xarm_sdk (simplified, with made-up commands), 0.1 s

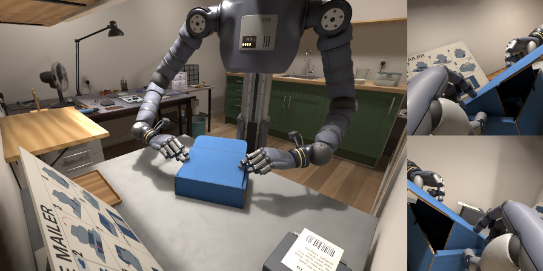R 366 -190 87, 11 72 -69, 49 57 67, 13, tips 18 34 120, 15 80 126, 6 43 74, -10 40 66, -21 39 60. L 360 34 88, 13 -72 -68, -51 54 -67, 11, tips 18 -35 120, 15 -79 125, 6 -43 74, -10 -40 66, -22 -39 59. Base. Camera 932 78 440, -87 -30 -39, -32 95 0
right.set_servo_cartesian([366.0, -189.7, 87.4, 135.9, -16.8, 155.0])
right.set_gripper_position(117)
right.move_thumb(17.8, 33.6, 120.4)
right.move_index(15.0, 80.4, 125.6)
right.move_middle(6.0, 43.4, 74.3)
right.move_ring(-10.2, 40.4, 66.2)
right.move_little(-21.3, 39.2, 59.7)
left.set_servo_cartesian([360.1, 34.0, 88.2, -135.7, -17.3, -152.7])
left.set_gripper_position(97)
left.move_thumb(17.8, -35.2, 119.5)
left.move_index(15.0, -79.1, 124.9)
left.move_middle(6.3, -43.3, 74.5)
left.move_ring(-10.5, -39.9, 66.5)
left.move_little(-21.6, -39.3, 59.4)
base.move(0.0, 0.0, 0.0)

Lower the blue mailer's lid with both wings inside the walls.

right.set_servo_cartesian([363.9, -186.2, 75.0, 136.5, -16.9, 154.9])
right.set_gripper_position(496)
right.move_thumb(11.8, -12.4, 121.4)
right.move_index(15.8, 76.4, 124.8)
right.move_middle(6.0, 43.4, 74.4)
right.move_ring(-10.2, 40.4, 66.8)
right.move_little(-20.6, 38.8, 59.7)
left.set_servo_cartesian([358.7, 32.6, 74.4, -136.7, -17.4, -152.6])
left.set_gripper_position(527)
left.move_thumb(11.8, 15.8, 120.5)
left.move_index(15.3, -77.3, 124.5)
left.move_middle(6.3, -43.2, 74.5)
left.move_ring(-10.5, -39.9, 66.4)
left.move_little(-20.8, -39.3, 58.8)
base.move(0.1, 0.0, 0.0)
